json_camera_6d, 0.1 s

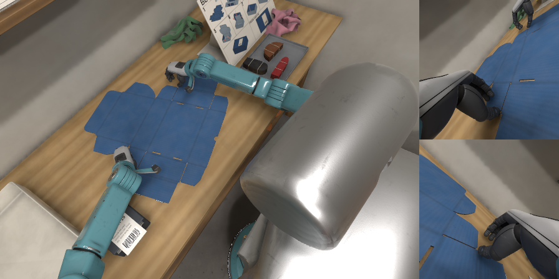R -144 -244 1025, -18 32 93, -80 -60 5, 25, tips 16 27 125, 21 67 125, 4 67 126. L -272 82 853, -3 33 94, 53 80 -27, 26, tips 14 -26 125, 21 -67 125, 4 -67 126. Base. Camera 1628, -8 -49 -87
{"right": {"position": [-0.144, -0.244, 1.025], "rotation": [-0.577, 0.732, -0.363, -0.796, -0.603, 0.050], "gripper": 0.025, "thumb": [0.016, 0.027, 0.125], "index": [0.021, 0.067, 0.125], "middle": [0.004, 0.067, 0.126]}, "left": {"position": [-0.272, 0.082, 0.853], "rotation": [0.847, -0.493, 0.200, 0.531, 0.805, -0.265], "gripper": 0.026, "thumb": [0.014, -0.026, 0.125], "index": [0.021, -0.067, 0.125], "middle": [0.004, -0.067, 0.126]}, "base": [0.000, 0.000, 0.000]}

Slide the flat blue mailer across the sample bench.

{"right": {"position": [-0.108, -0.234, 1.017], "rotation": [-0.625, 0.702, -0.341, -0.765, -0.638, 0.089], "gripper": 0.028, "thumb": [0.016, 0.024, 0.125], "index": [0.021, 0.067, 0.125], "middle": [0.004, 0.067, 0.126]}, "left": {"position": [-0.257, 0.082, 0.853], "rotation": [0.878, -0.448, 0.172, 0.479, 0.833, -0.277], "gripper": 0.027, "thumb": [0.015, -0.025, 0.125], "index": [0.021, -0.067, 0.125], "middle": [0.004, -0.067, 0.126]}, "base": [0.000, 0.000, 0.000]}
